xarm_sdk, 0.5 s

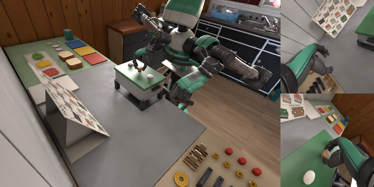R 457 73 198, 0 -1 -100, 38 -93 1, 28, tips 15 25 124, 24 68 126, 6 67 125, -10 43 56, -22 42 51. L 484 405 231, 0 0 -100, -97 26 0, 45, tips 15 -17 124, 24 -77 125, 6 -76 126, -10 -40 66, -21 -39 60. Base. Camera 904 668 638, -47 -60 -65, -82 57 7
right.set_servo_cartesian([457.4, 72.8, 197.9, 179.3, 0.0, 22.2])
right.set_gripper_position(249)
right.move_thumb(14.5, 24.6, 124.1)
right.move_index(24.0, 68.2, 125.8)
right.move_middle(5.9, 67.4, 125.1)
right.move_ring(-10.0, 43.2, 55.7)
right.move_little(-21.8, 41.6, 51.3)
left.set_servo_cartesian([483.9, 404.8, 231.2, -179.9, 0.1, -105.1])
left.set_gripper_position(395)
left.move_thumb(15.0, -17.0, 124.3)
left.move_index(23.7, -76.7, 125.4)
left.move_middle(6.2, -76.5, 125.5)
left.move_ring(-9.6, -40.0, 66.0)
left.move_little(-21.4, -39.1, 59.6)
base.move(0.0, 0.0, 0.0)

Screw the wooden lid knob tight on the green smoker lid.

right.set_servo_cartesian([459.4, 72.9, 196.5, 179.7, 0.6, 73.9])
right.set_gripper_position(338)
right.move_thumb(13.9, 18.8, 124.3)
right.move_index(24.0, 74.1, 125.7)
right.move_middle(5.8, 73.4, 125.2)
right.move_ring(-10.3, 42.6, 55.9)
right.move_little(-21.6, 41.1, 52.8)
left.set_servo_cartesian([484.6, 404.9, 230.8, -180.0, 0.1, -105.1])
left.set_gripper_position(393)
left.move_thumb(14.9, -17.3, 124.3)
left.move_index(23.4, -77.2, 125.3)
left.move_middle(6.2, -76.4, 125.6)
left.move_ring(-9.6, -40.0, 66.2)
left.move_little(-21.2, -39.3, 59.5)
